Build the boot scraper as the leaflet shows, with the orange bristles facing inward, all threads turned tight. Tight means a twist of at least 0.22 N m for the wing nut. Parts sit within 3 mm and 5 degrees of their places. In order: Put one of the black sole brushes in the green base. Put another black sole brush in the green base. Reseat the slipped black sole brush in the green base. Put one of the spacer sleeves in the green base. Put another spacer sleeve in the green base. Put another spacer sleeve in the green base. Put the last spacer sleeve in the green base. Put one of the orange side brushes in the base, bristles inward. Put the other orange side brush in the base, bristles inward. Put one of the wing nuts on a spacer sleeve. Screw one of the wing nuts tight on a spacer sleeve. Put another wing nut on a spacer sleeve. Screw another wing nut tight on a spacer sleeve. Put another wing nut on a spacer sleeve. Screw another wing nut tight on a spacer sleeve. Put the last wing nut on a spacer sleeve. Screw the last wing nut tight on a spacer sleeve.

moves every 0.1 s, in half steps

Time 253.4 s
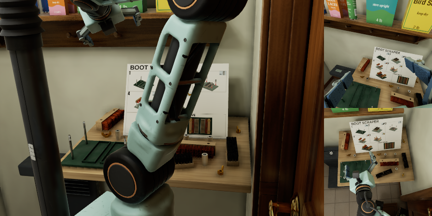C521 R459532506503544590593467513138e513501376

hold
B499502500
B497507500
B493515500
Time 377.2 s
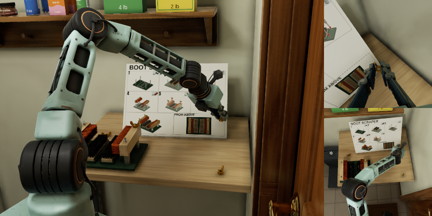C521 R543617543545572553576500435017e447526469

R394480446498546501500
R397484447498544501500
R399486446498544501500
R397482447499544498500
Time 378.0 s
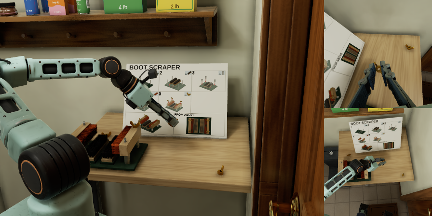C521 R499610520567572518525501403017e379551460

R387482444498548501500
R388484445498548501500
R392488446498548501500
R399492448498546501500
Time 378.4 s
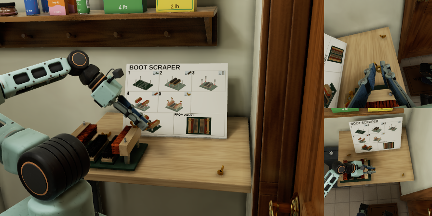C521 R473606506569572491487500401017e366568450

R424502460498536501500
R448512473499526498500
R473514487500516500500
hold
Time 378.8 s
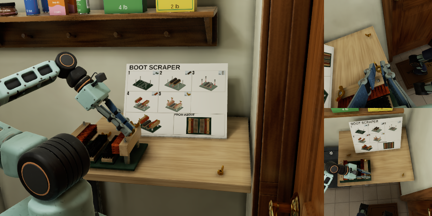C521 R463608501566572480470500404017e363574448

R500500500498502501500
R500500500
hold
R487502514
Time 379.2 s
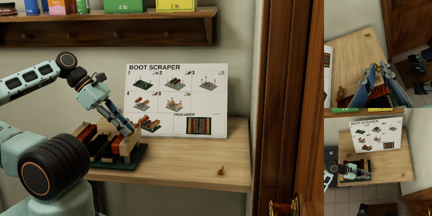C521 R463608501566572479470500405017e363574448

R474504533
R476512530
R489520514501500502500
R497522503
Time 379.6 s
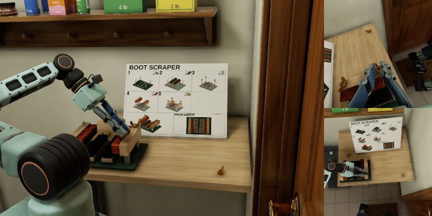C521 R459611506566572479470499405017e364575449

R500518500
R500516500
R500514500
R501510502500510500500
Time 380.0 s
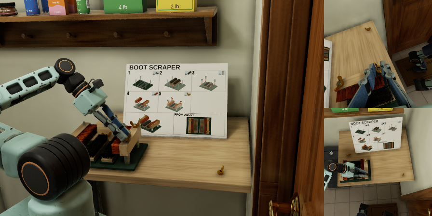C521 R459615506566572478469499405017e364577449

R501504502500524500500
R501502502500530500500
R501502502502530499500
R501502502502530499500
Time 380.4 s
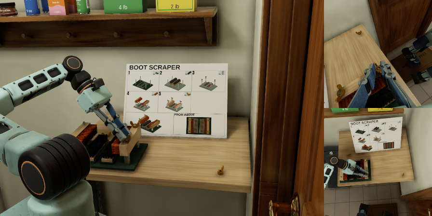C521 R459615506559572464449499414017e370578457

R501502504500532500500
R501502504500532500500
R501502504502532499500
R501502504502532499500
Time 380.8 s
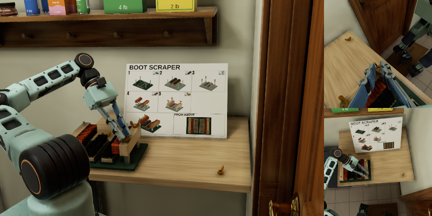C521 R459615506548572450429499430017e378578467

R501502504502530499500
R501502504502530499500
R503502503502532499500
R501502504502522499500e528486519
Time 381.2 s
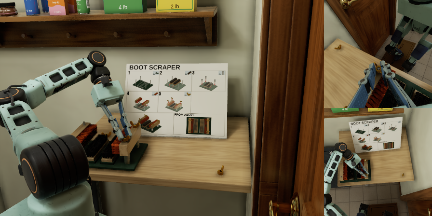C521 R459615507536572440415499448017e388577474

R501502502502508499500
hold
hold
R500500500500500500500
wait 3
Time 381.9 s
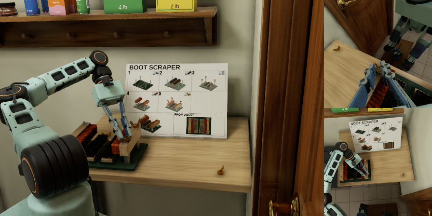C521 R459615507535572440414499449017e389575475

R500500500500500500510
R500500500500500500509
hold
hold
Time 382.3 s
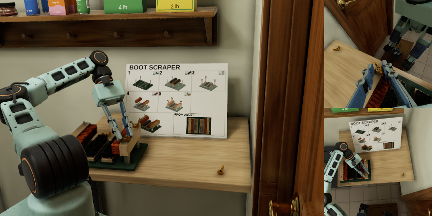C521 R459615507535572440414499449026e389575475

hold
hold
R496476507505492503500
R493456510509480508500
R494462502514464519500
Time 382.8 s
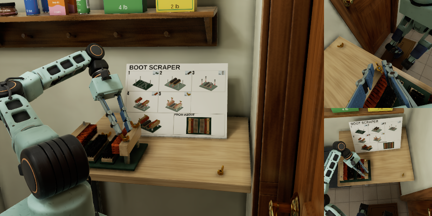C521 R459609508537576447420498440026e387571473

R498482492520450525500
R499488488522444527500
R499490488521442529500
R500496492518442532500
